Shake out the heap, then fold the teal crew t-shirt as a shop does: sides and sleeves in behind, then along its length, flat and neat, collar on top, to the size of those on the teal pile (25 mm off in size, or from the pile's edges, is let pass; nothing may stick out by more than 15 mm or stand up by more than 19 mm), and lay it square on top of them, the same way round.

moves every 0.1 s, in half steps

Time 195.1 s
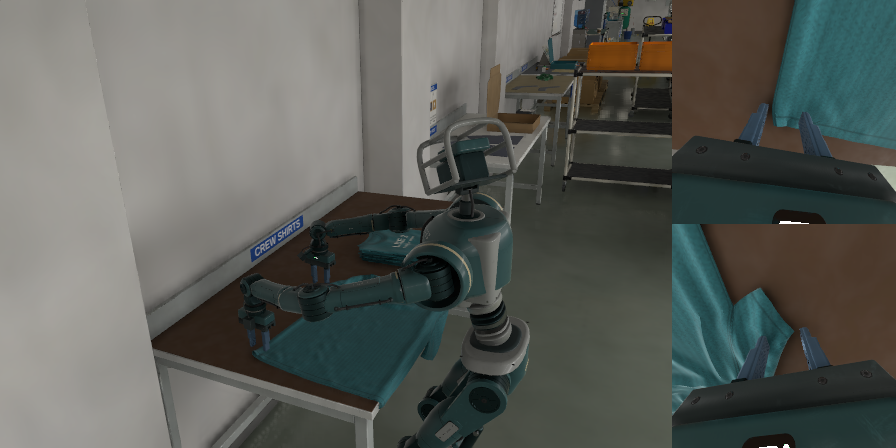C521 R475754735500600500417500555044e549689729 L429754634500600500584500445045e479685579

R501512503 L500512500
R501514503 L500514500
R501514503 L499514502
R502514501 L499514502
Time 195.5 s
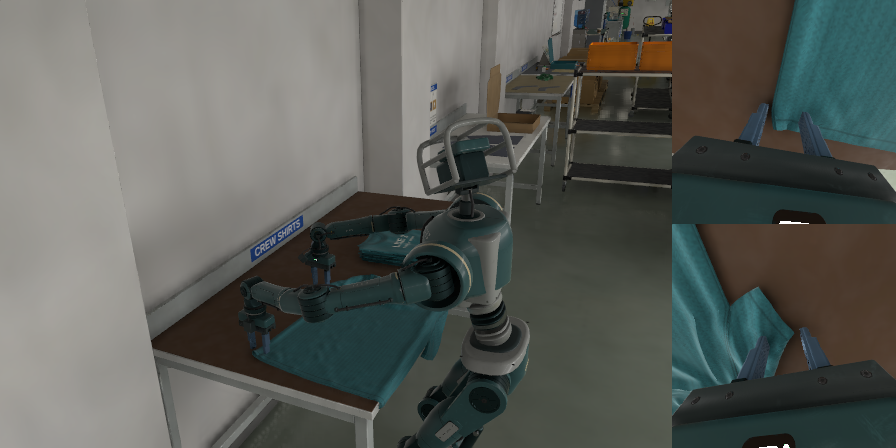C521 R475756735500600500417500555044e549690729 L429757634500600500584500445045e479687580

R502514501 L500514500
hold
hold
R500500500
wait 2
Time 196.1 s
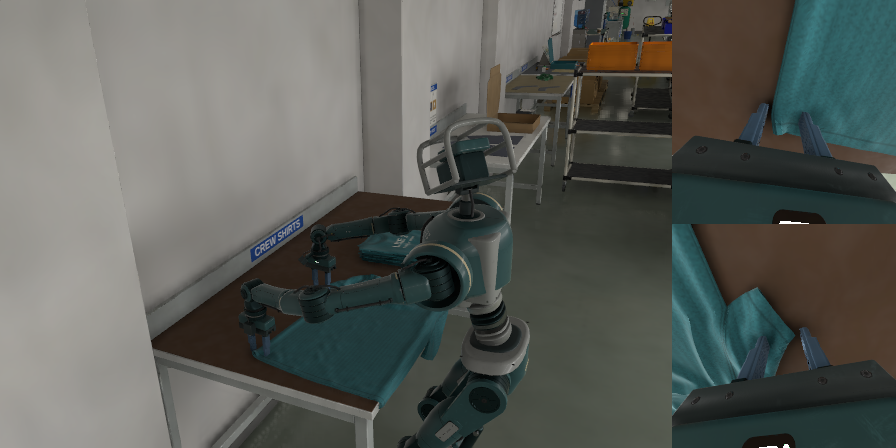C521 R475758735500600500417500555044e549690729 L429758634500600500584500445045e479687580

R500504500 L500504500
L500506500
R498504499
hold
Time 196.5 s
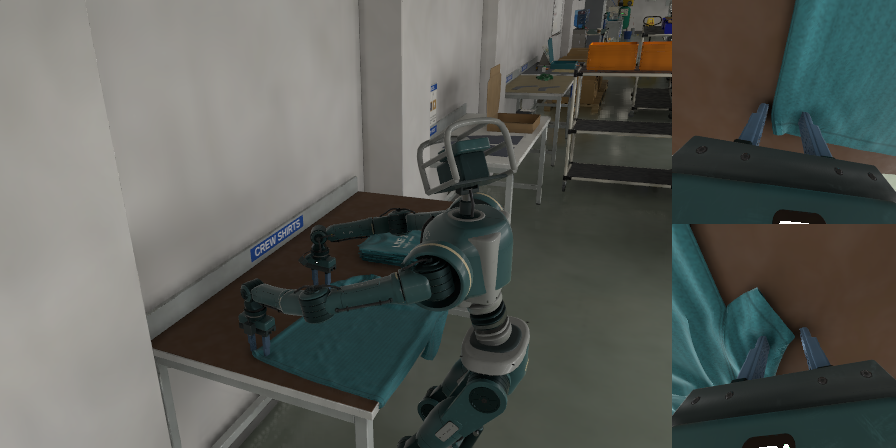C521 R475759735500600500417500555044e549691728 L429759634500600500584500445045e479688581

hold
hold
R500502500
R500504500
hold
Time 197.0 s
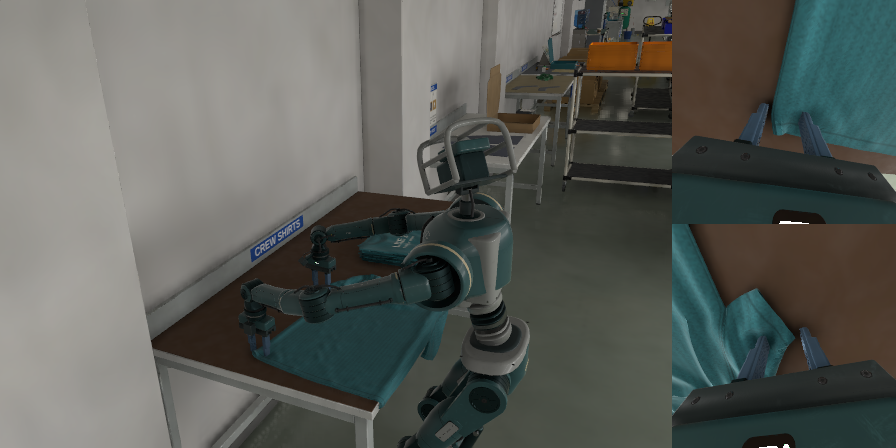C521 R475759735500600500417500555044e549691728 L429759634500600500584500445045e479688581

hold
R500502500
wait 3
R500504500
R500506500
hold
hold
R500506500500500500494 L503504499500500500494
R503506499500500500488 L503504497500500500488
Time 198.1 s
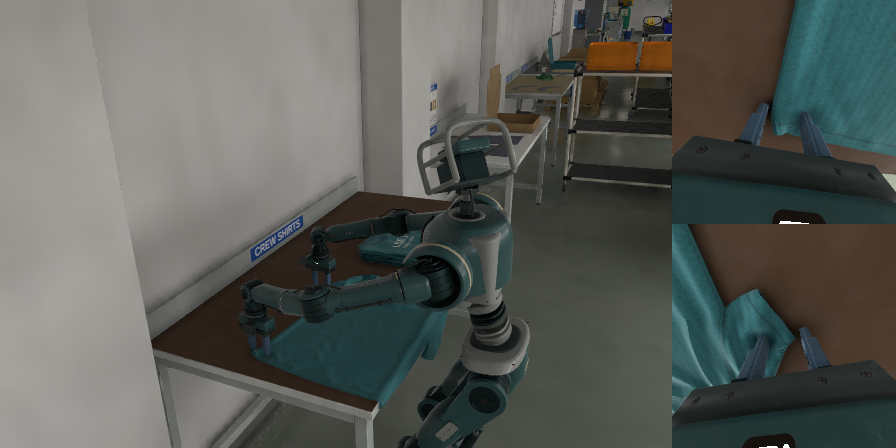C521 R475760735500600500417500555042e549691728 L429758634500600500584500445042e479688580

R503504497 L503504497
R503504499500500500492 L503504499500500500492
R503504499 L503504499
R503504499502500501494 L503504499500502500494
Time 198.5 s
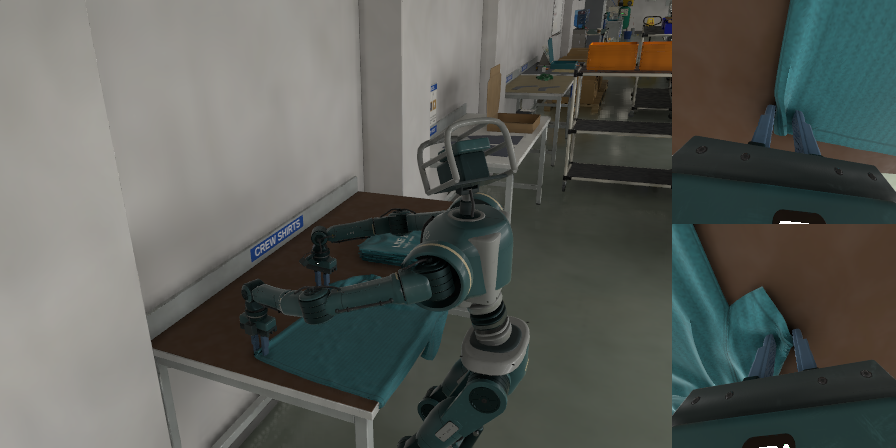C521 R476760735500600500417500555025e550691729 L430758633500600500584500445026e479688579

R503504499 L503504499
R503502499500500500494 L503504499500500500493
R503502499 L505504497
R503502499
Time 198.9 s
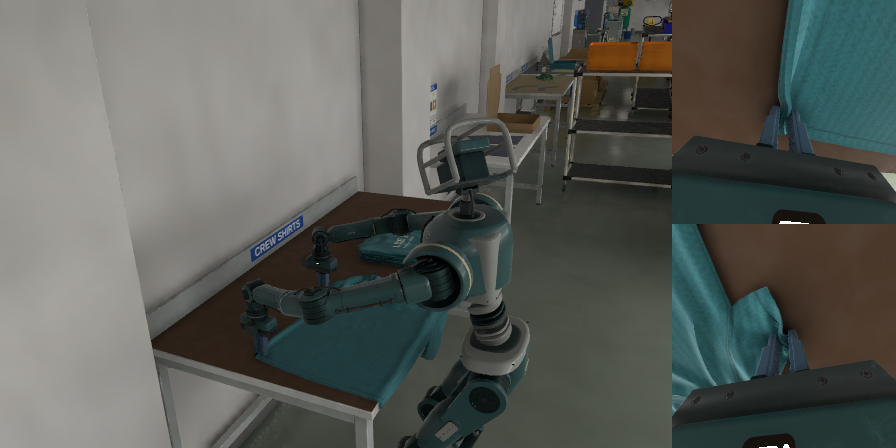C521 R477760734500600500417500555013e550691730 L430758633500600500583500445014e479687578

L503504499
hold
hold
R500502500500500500493 L503504499500500500493
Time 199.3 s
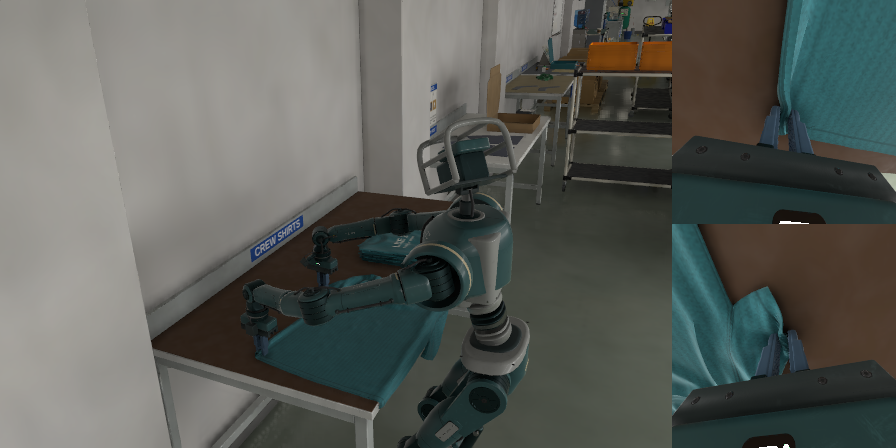C521 R477760734500600500417500555013e551691730 L430758633500600500583500445014e479687578

R500502500500500500493 L503504499500500500493
R500502500500500500494 L501504498500500500494
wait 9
R500502500
hold
hold
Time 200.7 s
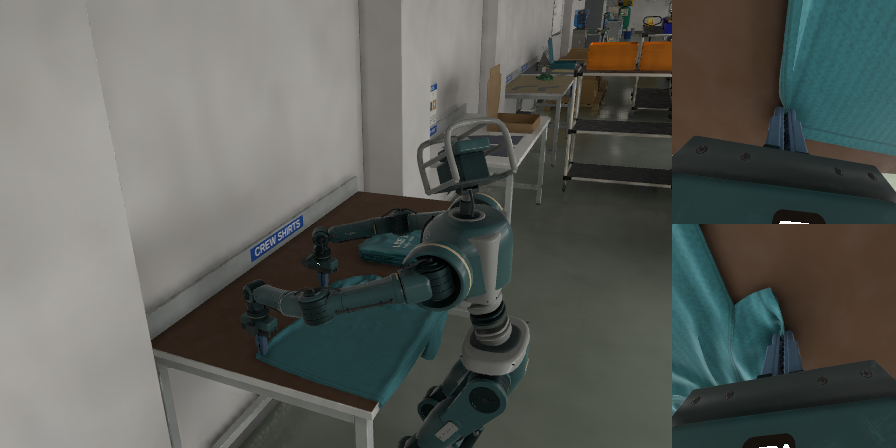C521 R477760734500600500417500555004e551692730 L431758633500600500583500445004e479687577

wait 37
R497492501 L498496499
R495484503 L496488501
R495480503 L495482503
R496480501 L497480503
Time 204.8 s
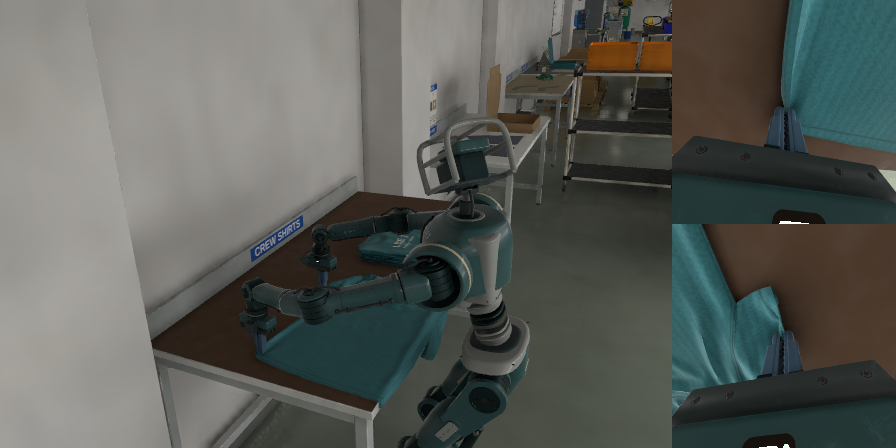C521 R476757734500600500417500555004e551690730 L430756633500600500583500445003e479686577

R497478501 L497480503
R495480503 L495480503
R497488503
hold
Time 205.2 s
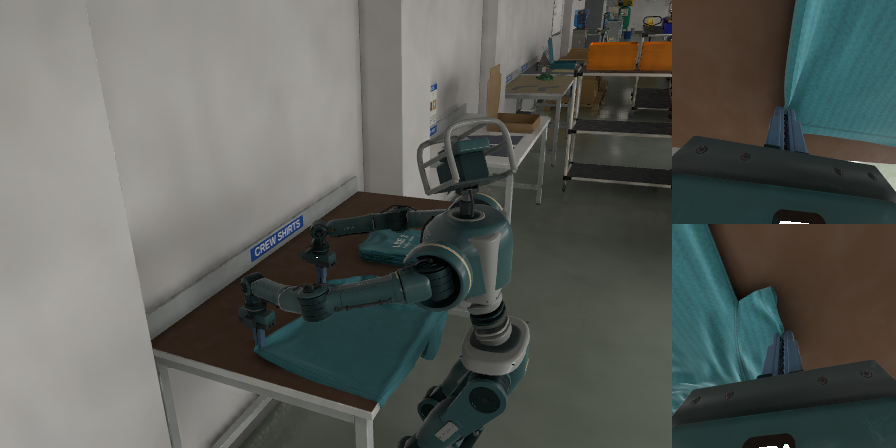C521 R476753735500600500417500555004e550688730 L429753634500600500583500445004e478685578

L500500500
hold
hold
hold
R485500500504498508500 L490500499503498503500
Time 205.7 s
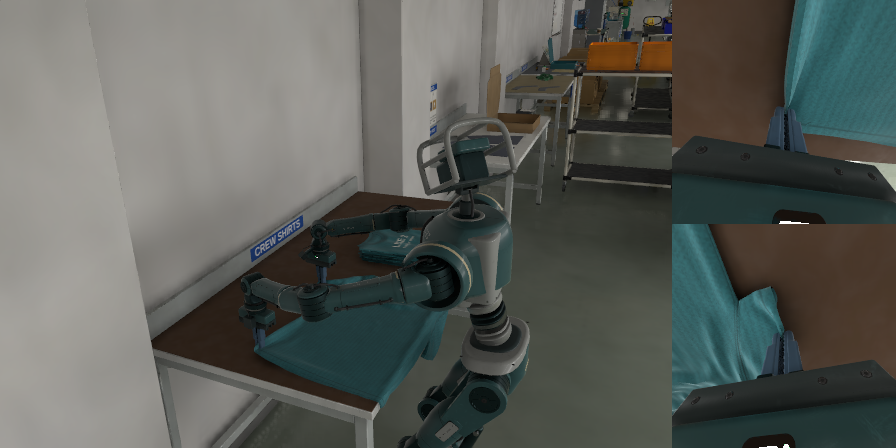C521 R476753735500600500417500555004e550688730 L429753634500600500583500445003e478685578

R470500501508498515500 L482500497504498508500
R464502501511498518500 L479502493505496510500
R464502501510496520500 L480502496505496510500
R464500501509496519500 L480502496505496510500
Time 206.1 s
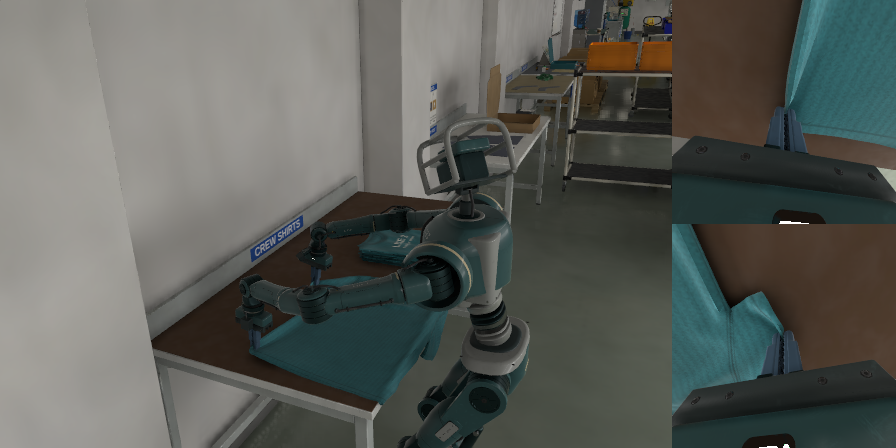C521 R469754735488599507416486553004e550689730 L426753633494600504585507447004e479685576

R466500502509498518500 L478500495503498509500
R466500502511498518500 L478500495505498510500
R464500501510496520500 L478500497505496510500
R465498504510496520500 L480500496506496508500
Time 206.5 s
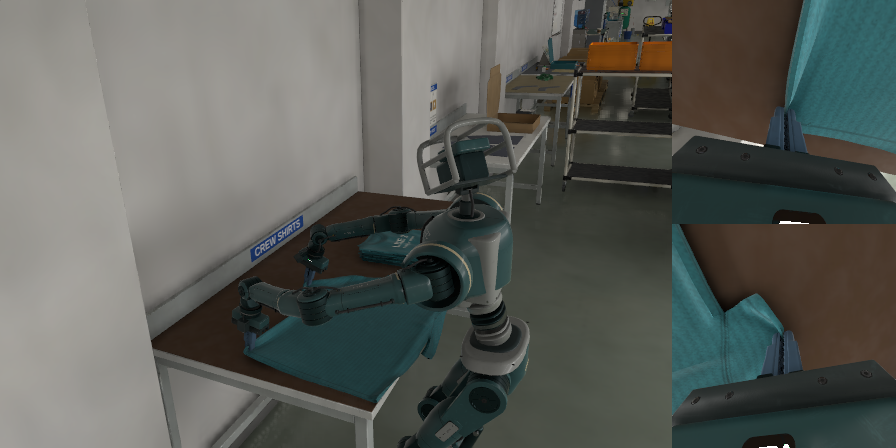C521 R461753736472595514418469549004e550690730 L421753632486599507585516450004e479685574

R464500501509498518500 L478500495506496508500
R464500501509498518500 L478502495503496509500
R464500501510498520500 L478500497503496509500
R466498502510496520500 L480500496505498510500
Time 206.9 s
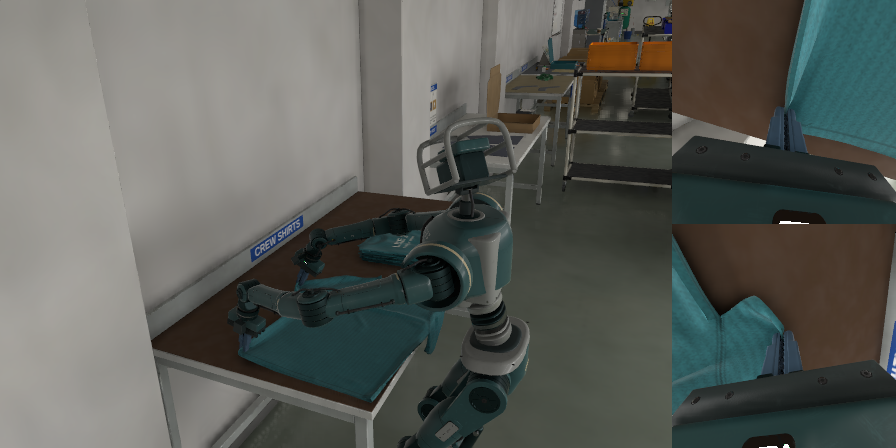C521 R453753736460589520423455545004e549691728 L416753631480597510585523453004e479685573

R466498502511496518500 L478500495505498510500
R464498501511498518500 L480500496505496510500
R464500501509498518500 L480500496505496510500
R466498502509498519500 L478500495505496510500
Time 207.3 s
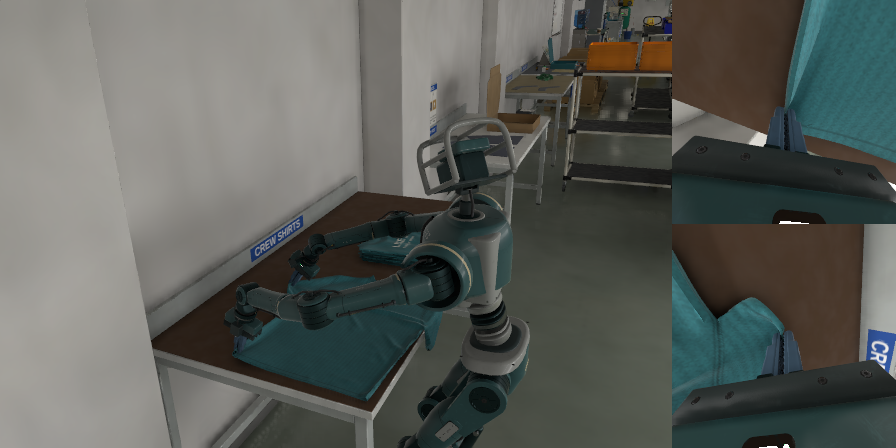C521 R447753736450583524427444540003e548692726 L413753630473596513585530455004e479686570

R466496502510496520500 L480500496506498508500
R466498502511496518500 L480500496504498508500
R466498502511498518500 L478500495503496509500
R465498499509498519500 L480500498505496510500
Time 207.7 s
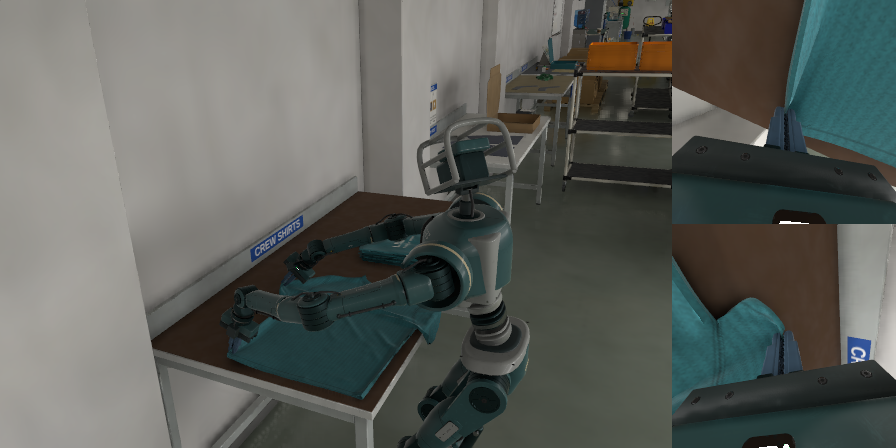C521 R438752736437572529436431533003e546694723 L408753629466593516583537459003e479686570

R468498502509498518500 L480500496505496510500
R480498502507498511500
hold
hold
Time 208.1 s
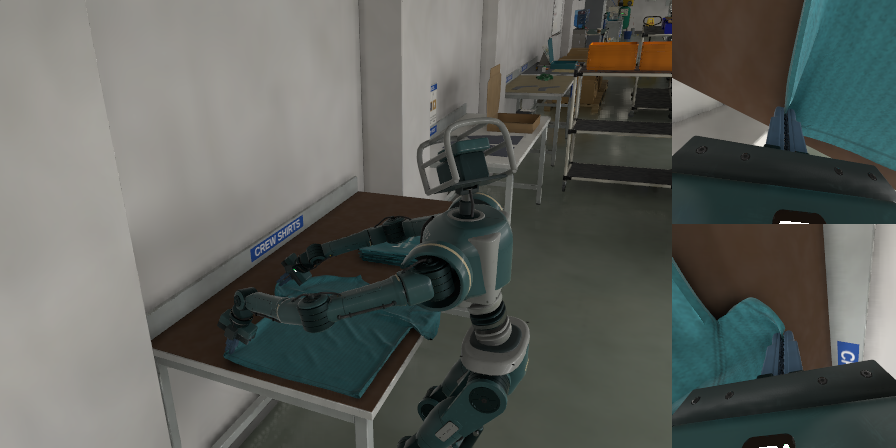C521 R435752736432567531440425529003e545695721 L406753629463591517582541461003e479687569

hold
L498500499
hold
hold
hold
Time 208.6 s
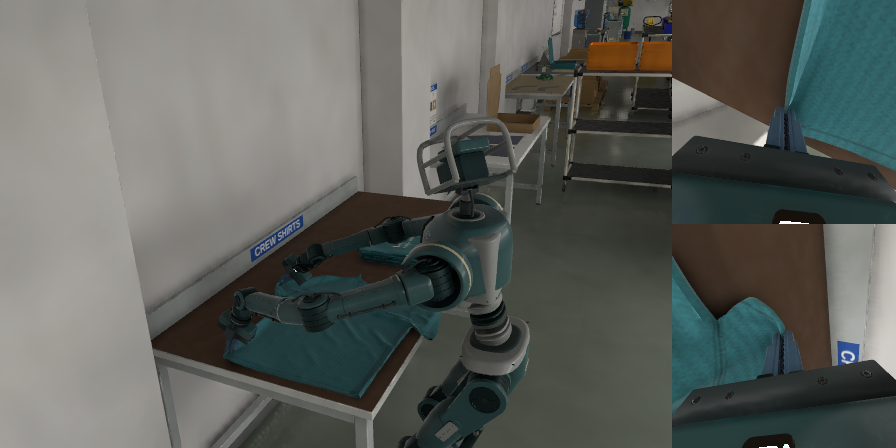C521 R435752736432567531440425529003e545695721 L406753629463591517582541461003e479687569

R508484494 L505494497501500503500
R520468490499502497500 L509490497
R529460486 L513486493501502503500
R535462484499500496500 L513486493503502503500
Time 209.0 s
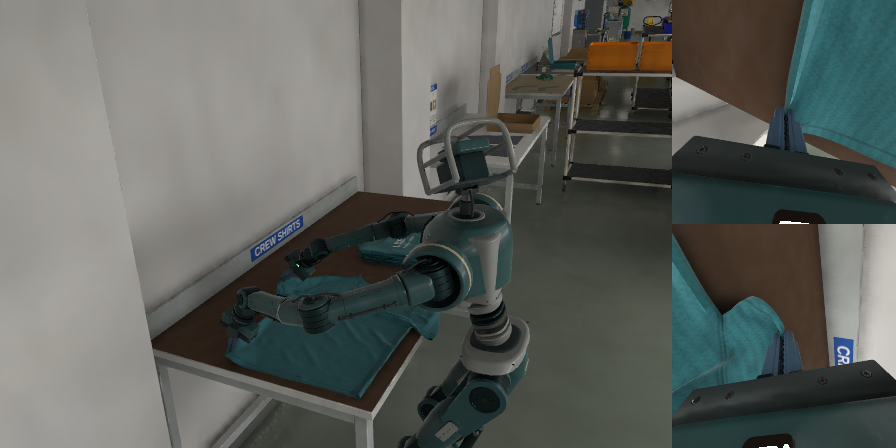C521 R440746734433568531439426530003e548693726 L408751628462590518581543460003e480686565

R540462481497500495500 L514488490503500505500
R543460478497502495500 L518486491
R548462475 L520486490501502503500
R551462472499500496500 L521488488501502503500
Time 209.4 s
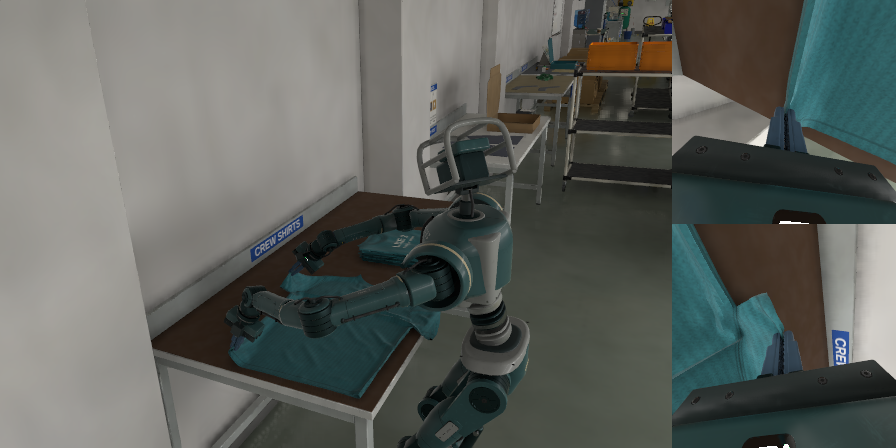C521 R449738729436570531438429532003e554689734 L411748626459589520580545461003e481685559

R553462471499500496500 L523488488503502505500
R556466469497502495500 L523488488
R560472469 L525490487501500503500
R563478467499500496500 L525492487501500503500
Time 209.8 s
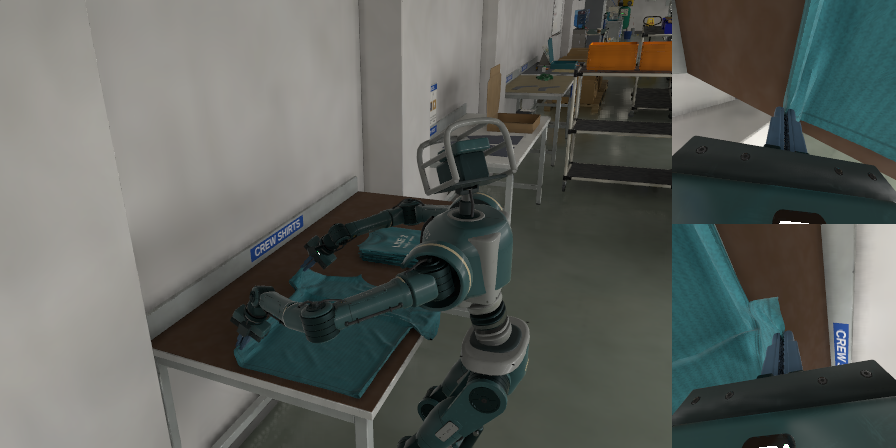C521 R461731722438572530436431533003e561686741 L416745623457588521578548461003e482683552

R563484465499500496500 L526494485503502503500
R563490465497502495500 L526498485503502503500
R565498466497502495500 L528500486501502503500
R565508466 L528502486501500504500
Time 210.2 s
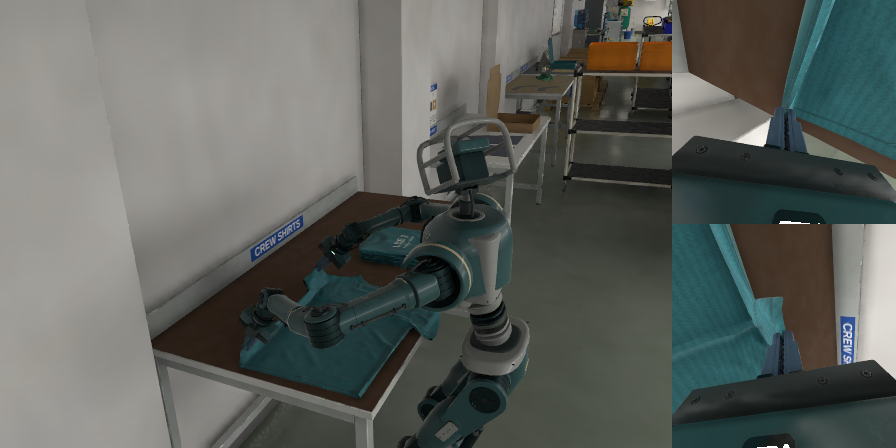C521 R475729715440574530434433534003e567685745 L422745620455586523577551461003e485683545

R565516466499502496500 L526504485501500504500
R563522465497502495500 L525508487501502503500
R559526466497500495500 L523510486501502503500
R558532470499500496500 L523512486503500503500
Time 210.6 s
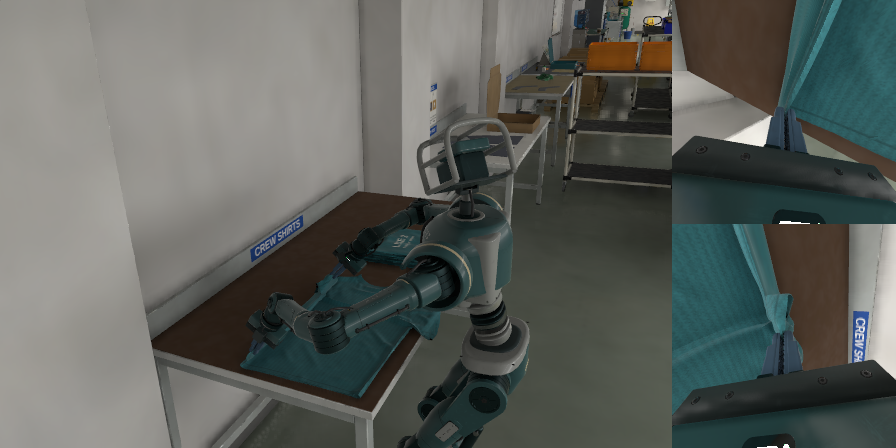C521 R488734708442576529433435536003e571688746 L427746617453585525575553461003e488683539

R555536471499502496500 L523510488503500503500
R553538473497502495500 L521512488501502503500
R548538475497502495500 L520514490501502504500
R543540476 L519514491
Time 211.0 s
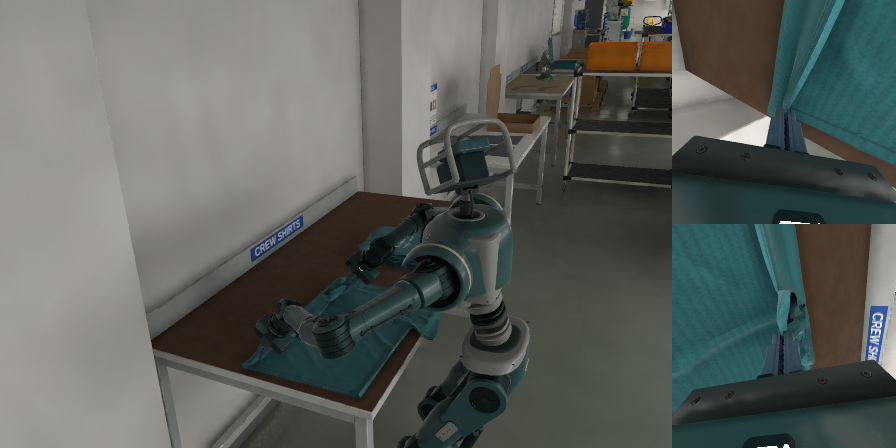C521 R499742702445578529431438537003e574692747 L432749615451583526573556461003e491684535

R538538478499502496500 L517512493503500503500
R535538482497502495500 L513512492503502503500
R530538484497500495500 L511512493503502505500e508498488
R524536489499500496500 L510512495e504498493
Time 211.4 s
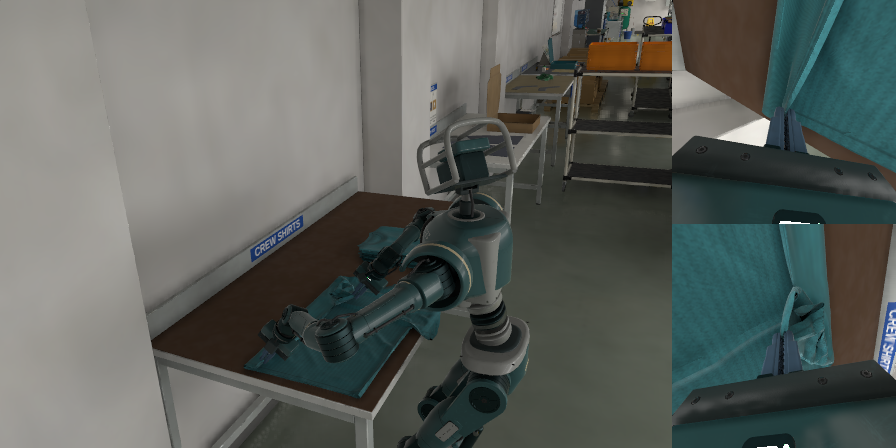C521 R505749699447580528430440538003e576697746 L435751613449581528572558461003e493684532

R514522494 L508508496
R505508497 L503504499
hold
hold
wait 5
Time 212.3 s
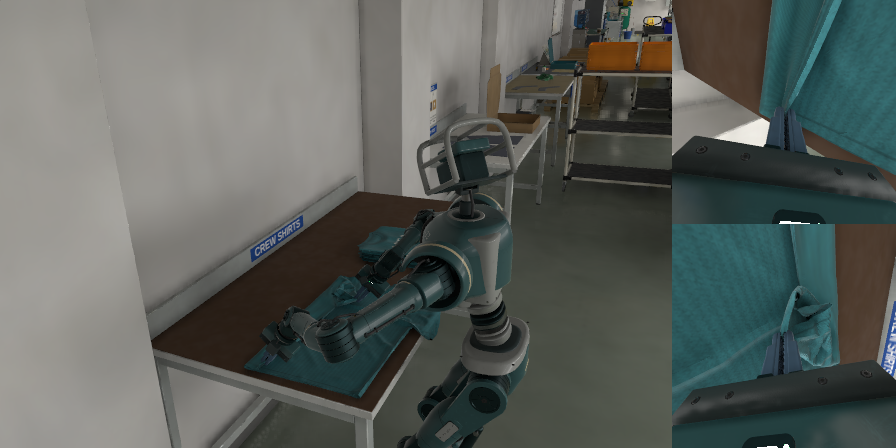C521 R507752698448581528429441538003e576699745 L436752613449581528571559461003e493684532

R501506498 L503506499
R503512497500500500508 L505510497500500500508
R505508497 L506506495
R505498497500500500519 L506496495500500500519
